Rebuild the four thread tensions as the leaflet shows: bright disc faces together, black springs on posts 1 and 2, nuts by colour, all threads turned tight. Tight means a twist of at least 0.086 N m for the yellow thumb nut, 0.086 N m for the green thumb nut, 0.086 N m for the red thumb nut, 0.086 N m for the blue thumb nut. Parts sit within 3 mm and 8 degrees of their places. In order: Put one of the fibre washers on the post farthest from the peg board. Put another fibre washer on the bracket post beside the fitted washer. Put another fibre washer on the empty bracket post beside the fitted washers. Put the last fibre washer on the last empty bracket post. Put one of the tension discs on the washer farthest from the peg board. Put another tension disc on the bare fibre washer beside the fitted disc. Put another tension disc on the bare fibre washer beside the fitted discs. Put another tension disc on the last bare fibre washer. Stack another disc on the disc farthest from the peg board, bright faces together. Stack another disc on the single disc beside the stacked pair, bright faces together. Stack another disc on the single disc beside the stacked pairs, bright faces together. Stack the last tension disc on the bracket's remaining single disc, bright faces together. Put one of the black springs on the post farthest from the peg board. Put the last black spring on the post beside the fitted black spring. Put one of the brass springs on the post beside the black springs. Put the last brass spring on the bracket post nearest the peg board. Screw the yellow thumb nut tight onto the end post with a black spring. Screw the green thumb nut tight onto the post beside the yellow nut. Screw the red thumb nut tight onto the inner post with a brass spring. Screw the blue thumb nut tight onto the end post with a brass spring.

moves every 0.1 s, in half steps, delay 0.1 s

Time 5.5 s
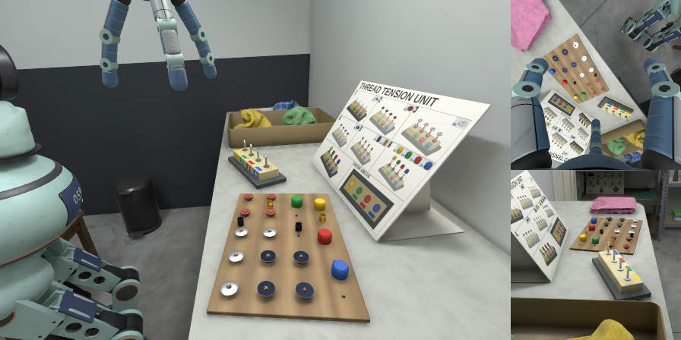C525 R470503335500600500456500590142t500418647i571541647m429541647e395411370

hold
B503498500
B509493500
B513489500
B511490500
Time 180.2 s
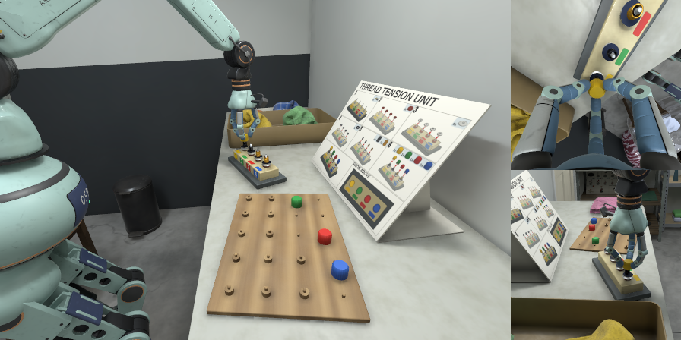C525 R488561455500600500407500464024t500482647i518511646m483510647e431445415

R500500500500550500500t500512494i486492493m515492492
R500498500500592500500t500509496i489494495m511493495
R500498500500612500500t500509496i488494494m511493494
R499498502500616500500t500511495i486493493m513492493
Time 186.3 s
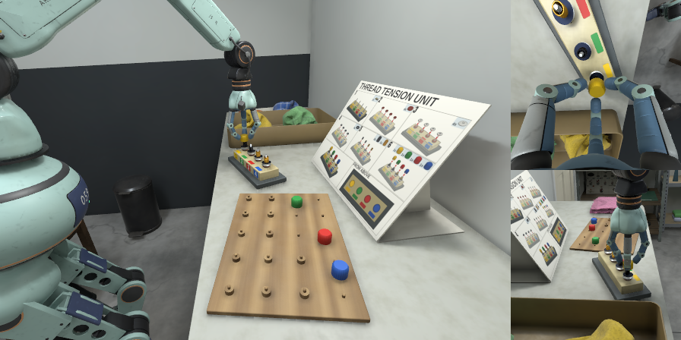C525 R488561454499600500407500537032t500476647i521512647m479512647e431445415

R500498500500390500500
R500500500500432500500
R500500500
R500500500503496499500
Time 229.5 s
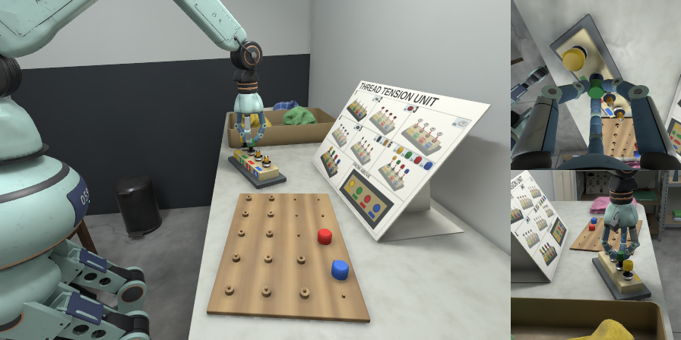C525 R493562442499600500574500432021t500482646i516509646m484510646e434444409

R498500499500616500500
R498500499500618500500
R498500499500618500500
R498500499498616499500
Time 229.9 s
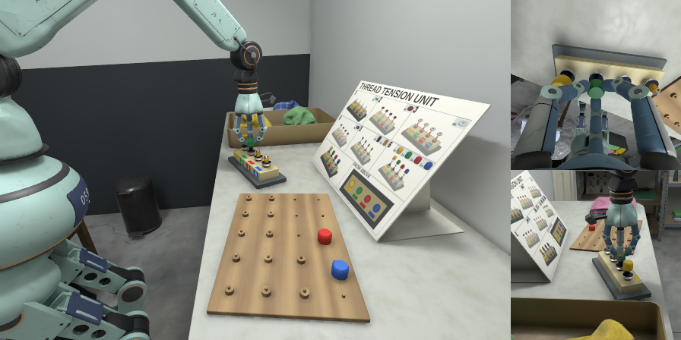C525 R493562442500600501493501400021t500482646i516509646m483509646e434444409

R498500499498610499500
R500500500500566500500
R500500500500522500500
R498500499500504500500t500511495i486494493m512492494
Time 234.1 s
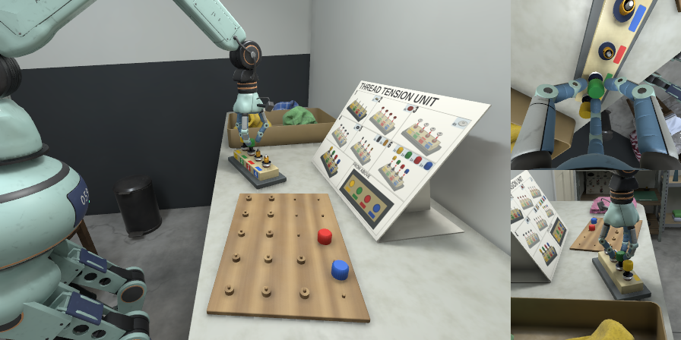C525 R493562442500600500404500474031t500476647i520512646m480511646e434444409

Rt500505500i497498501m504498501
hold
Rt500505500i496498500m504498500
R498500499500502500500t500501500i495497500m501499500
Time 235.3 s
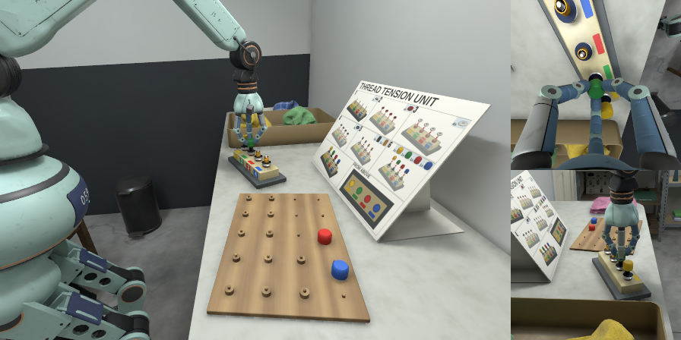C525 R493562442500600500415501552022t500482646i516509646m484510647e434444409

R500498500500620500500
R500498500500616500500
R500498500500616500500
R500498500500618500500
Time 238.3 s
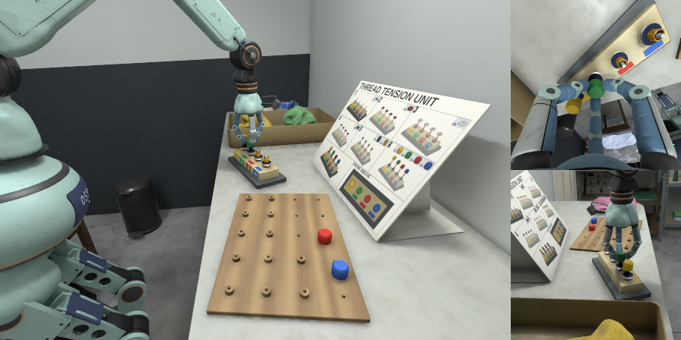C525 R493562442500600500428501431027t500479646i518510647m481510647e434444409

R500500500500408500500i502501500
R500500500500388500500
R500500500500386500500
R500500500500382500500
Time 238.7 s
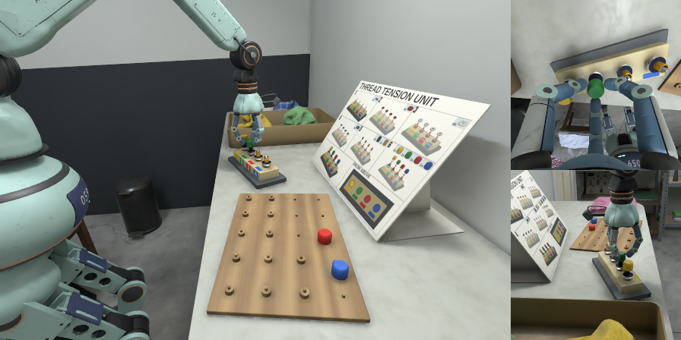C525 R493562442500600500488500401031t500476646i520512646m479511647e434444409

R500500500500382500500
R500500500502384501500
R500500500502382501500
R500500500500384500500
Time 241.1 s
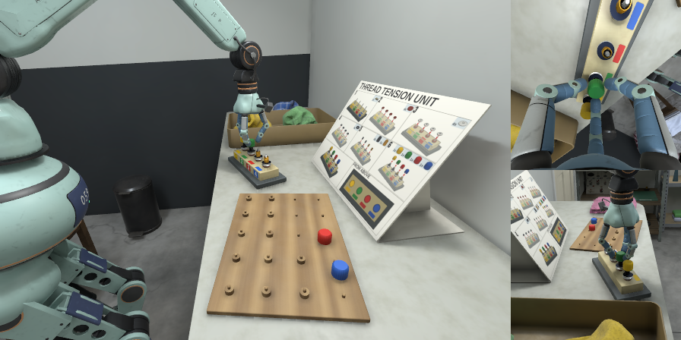C525 R493562442500600500403500474031t500476646i521512647m479511647e434444409

hold
Rt500504500i496498500m505497500
hold
Rt500504500i496498500m505497500
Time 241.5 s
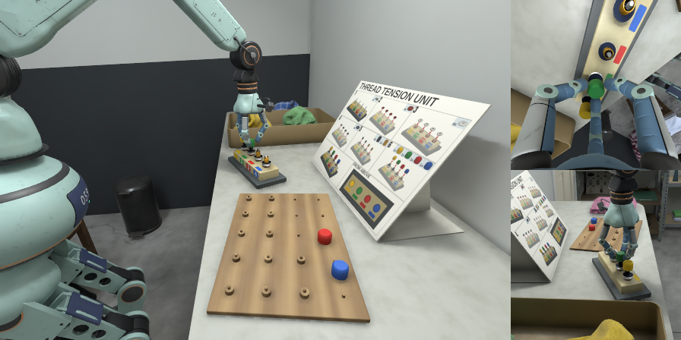C525 R493562442500600500403500474027t500478646i519511647m481510647e434444409

Rt500504500i496498500m501500499
R500500500500502500500t500502499i496498498m505497497
R500500500500510500500t500507497i490495495m512494494
R498500499500548500500t500509495i488493493m514492493
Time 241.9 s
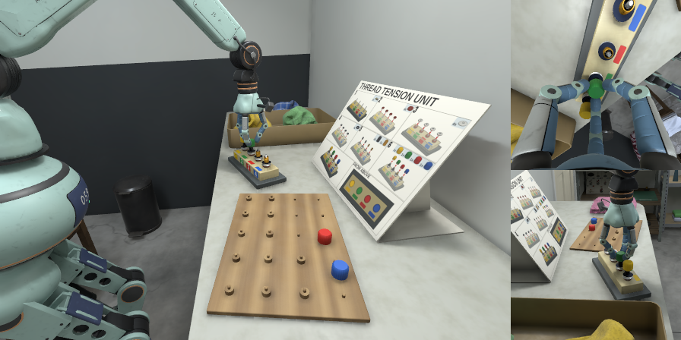C525 R493562442500600500403500476024t500480647i517510647m482510647e434444409

R500500500500588500500t500508496i489494494
R500500500500608500500t500509496i488494494
R500498500500614500500t500510496i487493494m515492493
R500498500500616500500t500511495i485492492m516491491
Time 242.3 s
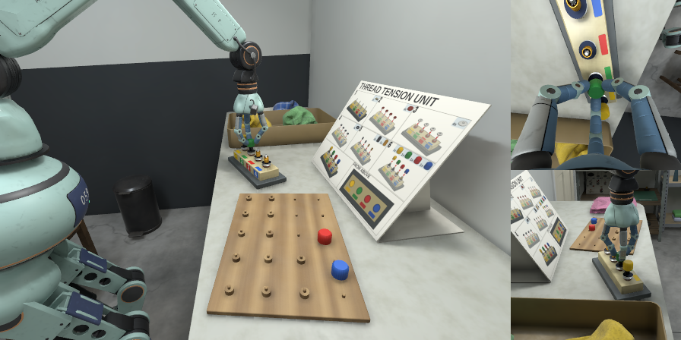C525 R493562442500600500408500540022t500481646i517509646m484509646e434444409

R500498500500616500500t500512495i484492492m517490491
R500498500500614500500
R500498500500612500500
R500498500499614502500
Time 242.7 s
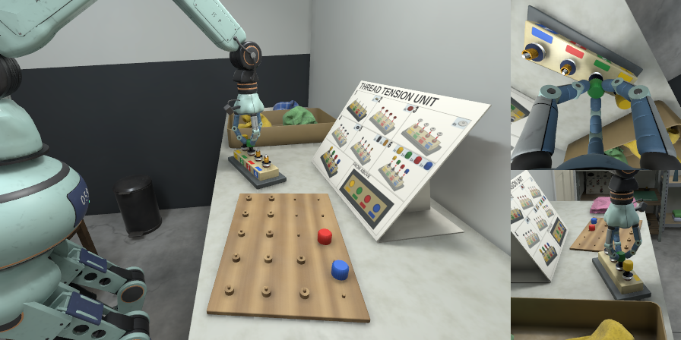C525 R493562442500600500472500596021t500481646i517509646m484509646e434444409

R500498500499614502500
R500498500500616500500
R500498500500614500500
R500498500500614500500
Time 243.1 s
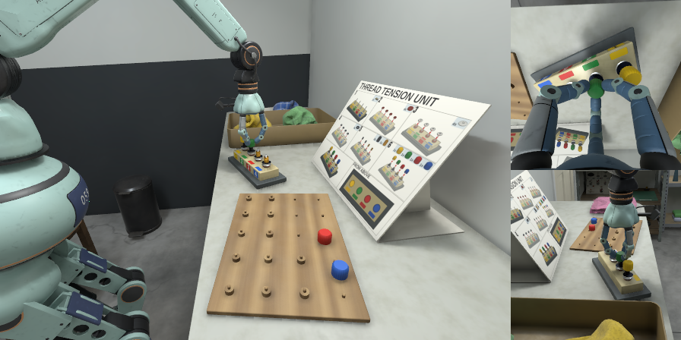C525 R493562442499600500564501577021t500481646i517509646m484509646e434444409

R500498500500614500500
R500498500500614500500
R500498500500614500500i483494491m515488491
R500498500500616500500t500508496i487498494m509490494
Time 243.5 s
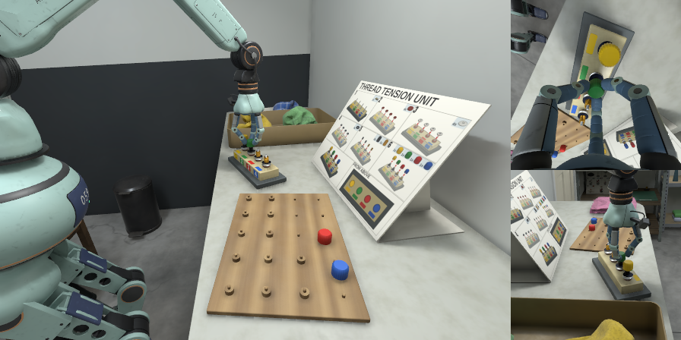C525 R493562442499600500599501512021t500481646i518507646m485510646e434444409

R500498500500614500500
R500498500500616500500i486499494
R500498500500614500500t500510496i484499494m509488494
R500498500500616500500t500511495i481499492m510485492
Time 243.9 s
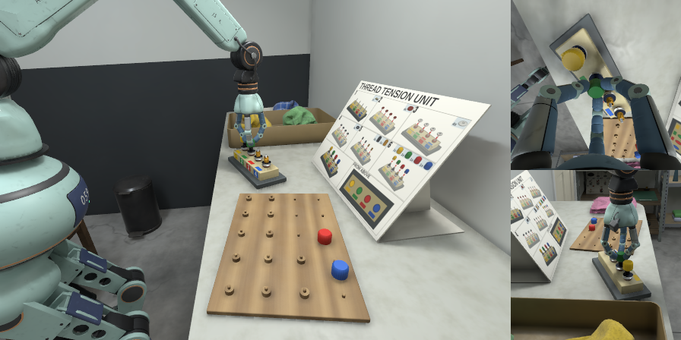C525 R493562442500600501573501432022t500481646i518506646m486512646e434444409

R498498499500612500500t500513494i481499492m510481491
R498498499500590500500i481501492m509479491
R497498501500566500500i481503493m507477491
R497498501500536500500i481504493
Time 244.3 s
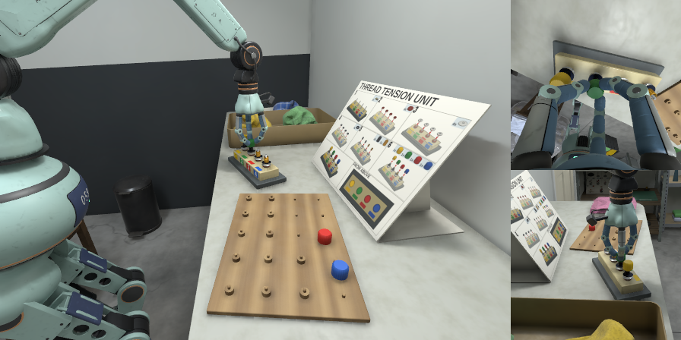C525 R493562442500600501508501400021t500481646i517504645m489515646e434444409

hold
hold
Rt501510496i487500495m508484493
Rt500503499i495501499m502495499
Rt500499500i501501500m499500500
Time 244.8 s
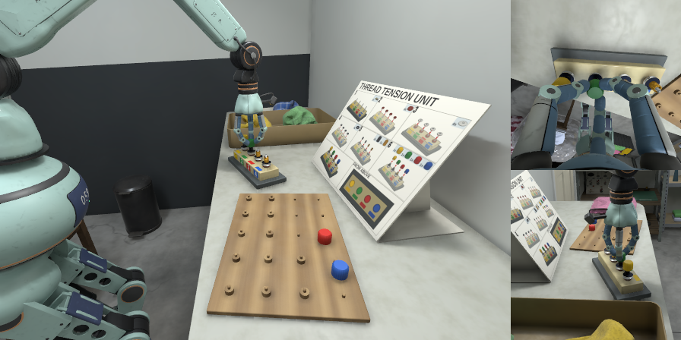C525 R493562442500600501499501400021t500481646i517504645m489515646e434444409

Rt500497500i502502500m496501500
R498488499497500501500t500495500i504503500m495501500
R499474497497498501500t500493500i505507500m490501500
R503468488499484502500t500496500i504507500m491498500
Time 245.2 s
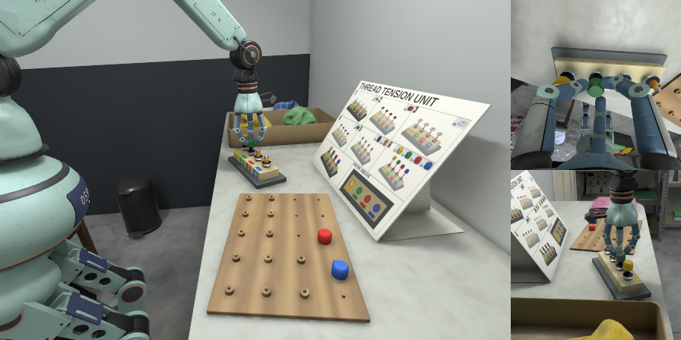C525 R493561442500600500498500400028t500478646i520506646m486517646e434443409

R510470473500464500500t500498500
R522480446500442500500i501503500m497497500
R532490419500426500500i500501500
R539498400500420500500i500501500
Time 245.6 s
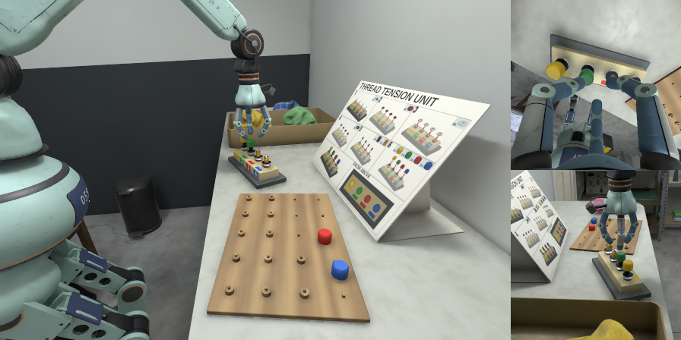C525 R496555435500600500525500403038t500473646i524512646m477515646e433440405

R542502387498418499500i500501500
R545508384498418499500i500501500
R543512386500420500500i500500501
R545514384500416500500
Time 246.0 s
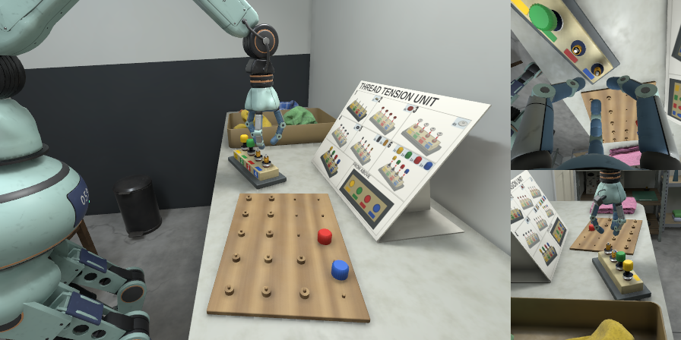C525 R506556408500600500580500441038t500473646i524514646m477514646e439441391

R545516384498416499500
R543516386498418499500
R543518386498416499500
R544520388500418500500
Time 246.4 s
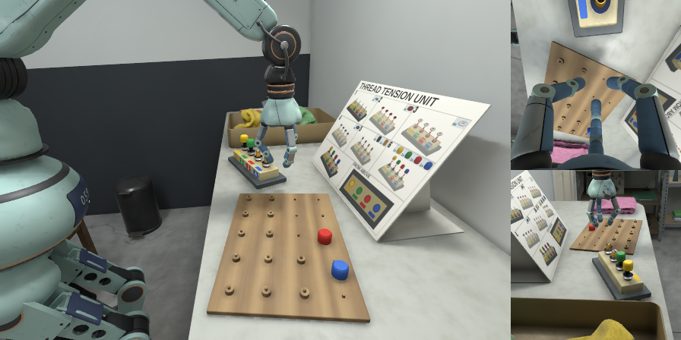C525 R514559386500600500600500492038t500473646i524513647m477514646e443445382

R544522388500418500500
R542526387498418499500
R542530392499418497500
R537536407499418497500
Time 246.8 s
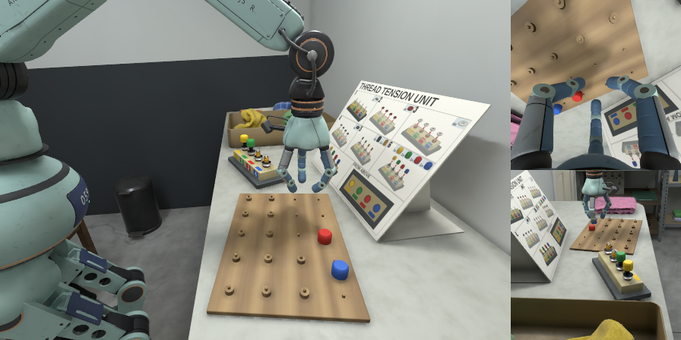C525 R525564358500600500581500558038t500473646i524513647m477514646e452459366

R528538425498420499500
R516534456498434499500
R508528484499454497500
R502518497499474497500
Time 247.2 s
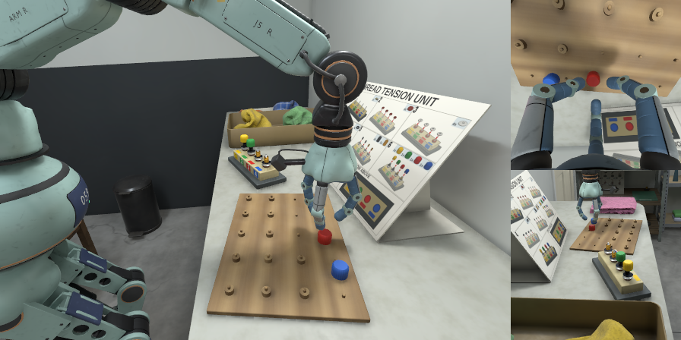C525 R530571345500600501544500590038t500473646i524513647m477514646e455468360

R500506500
R500502500
R500502500
hold
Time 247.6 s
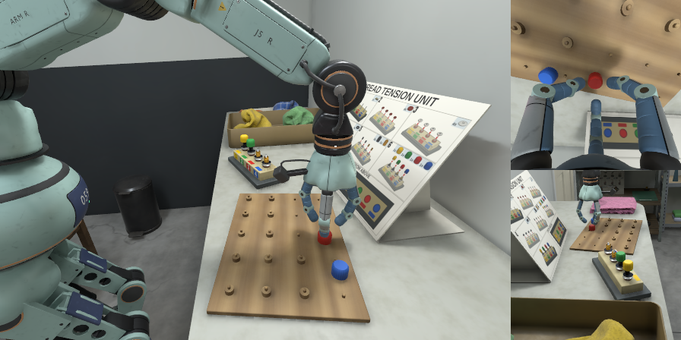C525 R531574344501600500533499594038t500473646i524513647m477514646e455470360

hold
hold
R500508500
R498518499
R498526499
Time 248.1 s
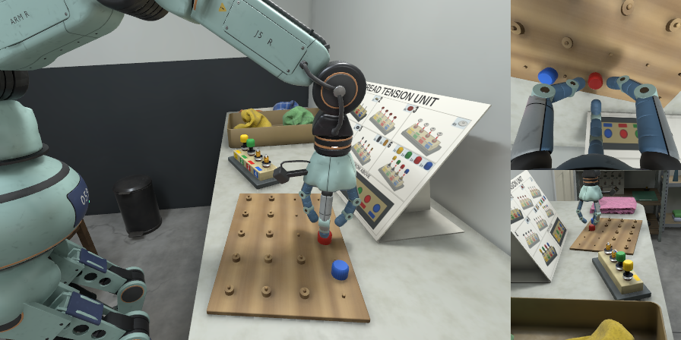C525 R531575344501600500534499594038t500473646i524513647m477514646e455471360

R500526500
R502520501
R500510500
R500504500
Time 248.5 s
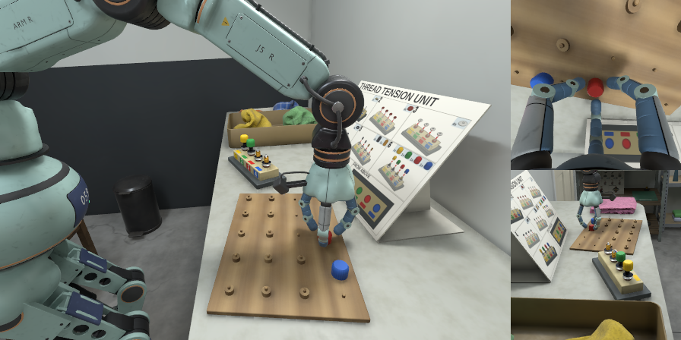C525 R531580344501600500534499594038t500473646i524513647m477514646e456473360

hold
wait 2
Rt500504500i495497500m503498500
hold
Rt500504500i495497499m503498500
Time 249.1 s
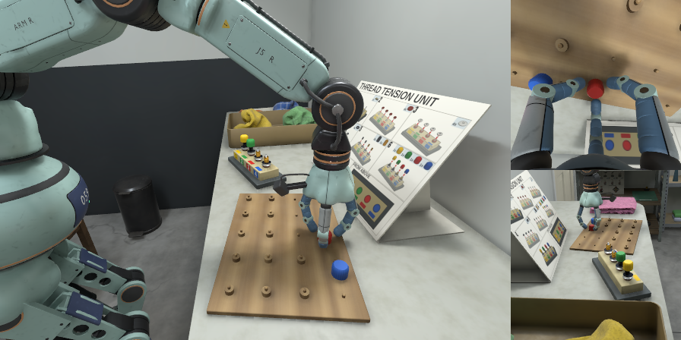C525 R531580344501600500534499594034t500475646i522512647m478513646e456473360

Rt500504500i495497499m503498500
Rt500504500i495498500m503498500
Rt500504500i496498500m503498500
Rt500499500i501501500m503498500
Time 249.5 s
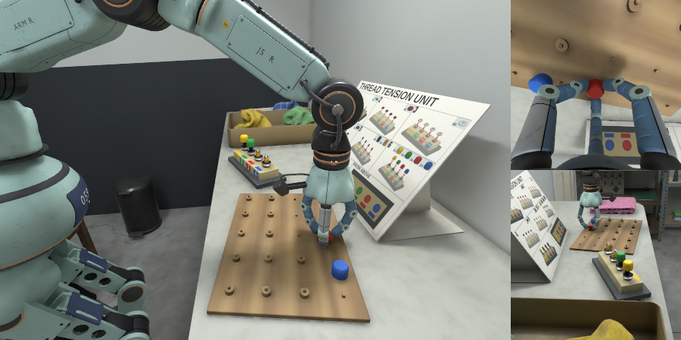C525 R530580344501600500534499594025t500479647i517510647m482511646e456473360

Rt500501499i498499499m500499500
Rt500506497i492495496m506496497
Rt500511496i487492494m510494495
R500494500m511494494
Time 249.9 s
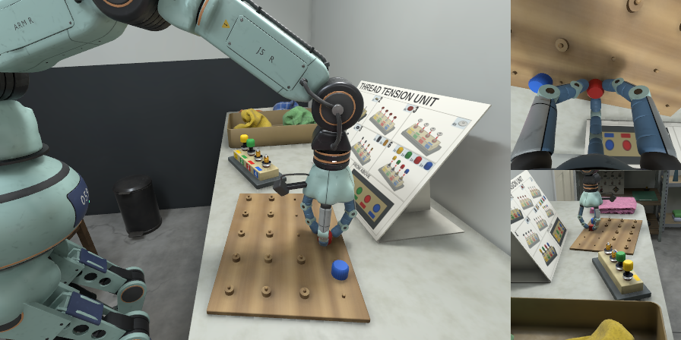C525 R531580344501600500534499594023t500480646i516509646m482510646e456473360

R500482500499500502500
R497468508499492502500
R493460519499480502500m510495495
R485458543499464502500
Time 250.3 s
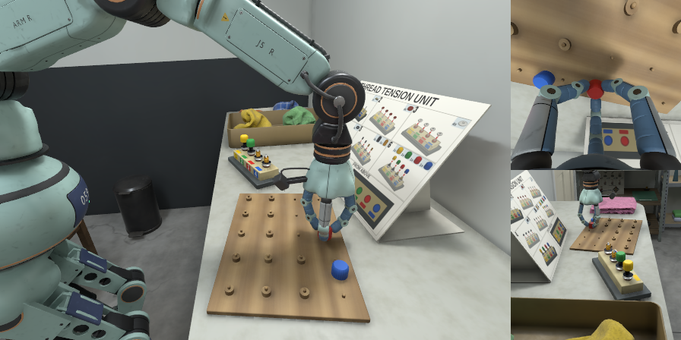C525 R530576345500600500531500595022t500481646i516509646m483510646e456471360

R473460573500446500500
R465462596500436500500
R462464606502434501500i488493494m511494495
R460470609501434503500t500511495i486492493m512493494
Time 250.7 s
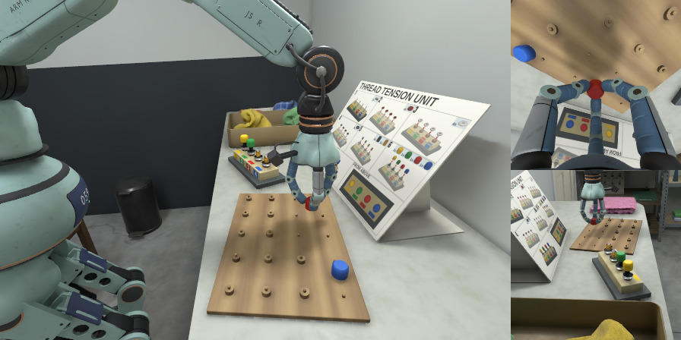C525 R525567359500600499494501600022t500481646i516509646m483510646e451458369

R459472611499434502500t500512495i485491492m514492493
R459474614500434500500t500513494i484490491m515491492
R459476614502436501500
R458478613502434501500t500511495i486491492m513492493
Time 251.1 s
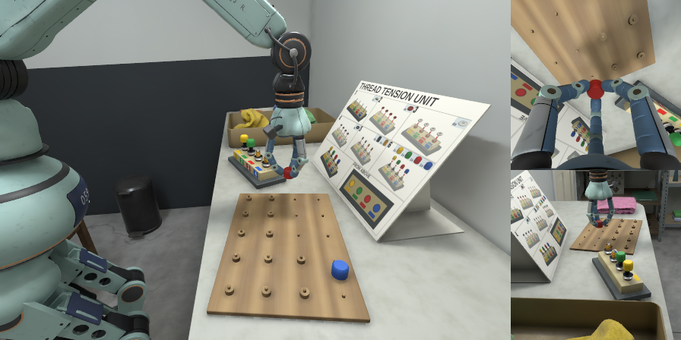C525 R515560387501600499441501581021t500481646i515509646m483510646e443445385

R460480612502434501500t500510496i487492494m511493495
R459482614502434501500t500511495i486491492m513493493
R458486613501436503500t500513494i484490491m515492492
R464490603500436500500
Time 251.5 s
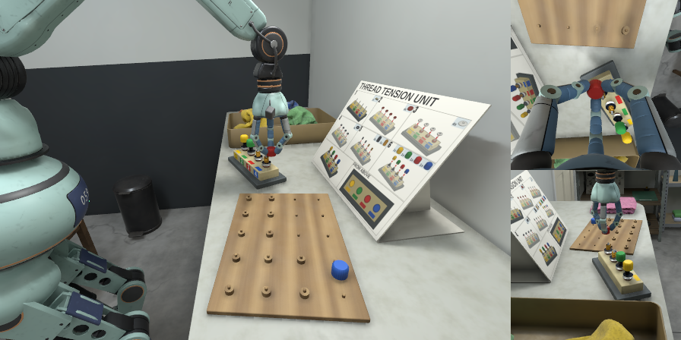C525 R506556412500600499409501542022t500481646i516509646m483510646e437441396

R470500585500436500500
R477508559502442501500
R488514530502456501500
R497514512502472501500
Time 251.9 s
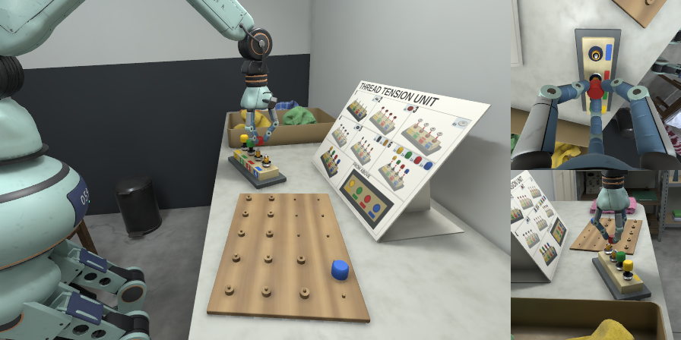C525 R500556428500600499400500502021t500481646i516509646m484510646e435441402

R500508504t500510495i486492492m512493494
R499504502t500508496i488493494m509494495
hold
Ri489493494
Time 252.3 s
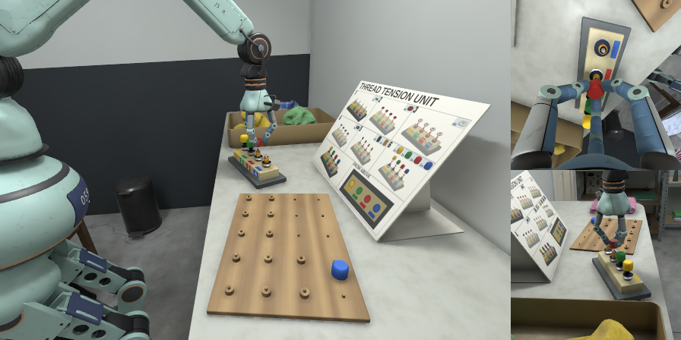C525 R499558430500600500401500489022t500481646i516509646m483510646e436442403

Rm510495496
hold
hold
R502502497
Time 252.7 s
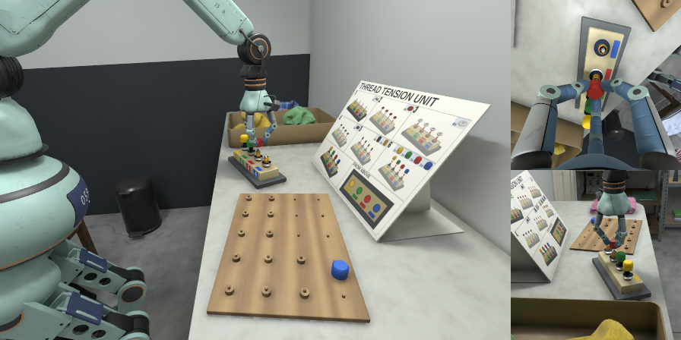C525 R499558430500600500401500489022t500481646i515509646m483510646e436442403

R501504494
R500506496
R501508498
R500510500
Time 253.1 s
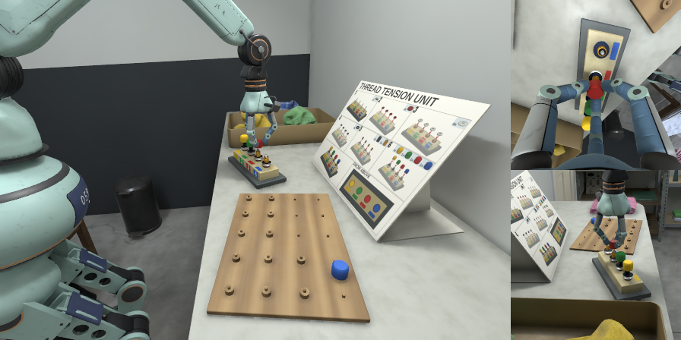C525 R499559429500600500401500489022t500481646i515509646m483510646e436442402

R499510502500508500500
R499508502500548500500
R498504499500592500500
R498500499498612499500t500509497i488494494m511492494
